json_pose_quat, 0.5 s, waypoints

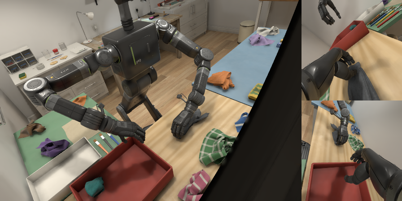R 355 -361 992, 3 4 -100, 53 85 5, 59, tips 15 10 124, 21 84 125, 4 84 125, -13 85 122, -27 87 110. L 390 -113 825, 0 -33 -94, 0 94 -33, 21, tips 15 -30 124, 21 -65 125, 4 -66 125, -13 -65 122, -28 -66 109. Base. Camera 843 -561 1619, -63 44 -64, 68 72 -17
{"right": {"position": [0.355, -0.361, 0.992], "rotation": [0.010, 0.277, 0.960, 0.025], "gripper": 0.059, "thumb": [0.015, 0.010, 0.124], "index": [0.021, 0.084, 0.125], "middle": [0.004, 0.084, 0.125], "ring": [-0.013, 0.085, 0.122], "little": [-0.027, 0.087, 0.110]}, "left": {"position": [0.390, -0.113, 0.825], "rotation": [0.001, -0.001, 0.985, -0.170], "gripper": 0.021, "thumb": [0.015, -0.030, 0.124], "index": [0.021, -0.065, 0.125], "middle": [0.004, -0.066, 0.125], "ring": [-0.013, -0.065, 0.122], "little": [-0.028, -0.066, 0.109]}, "base": [0.000, 0.000, 0.000]}

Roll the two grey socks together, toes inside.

{"left": {"position": [0.388, -0.077, 0.883], "rotation": [0.004, -0.055, 0.995, -0.084], "gripper": 0.044, "thumb": [0.015, -0.018, 0.124], "index": [0.021, -0.077, 0.126], "middle": [0.004, -0.077, 0.126], "ring": [-0.013, -0.077, 0.122], "little": [-0.027, -0.079, 0.109]}}
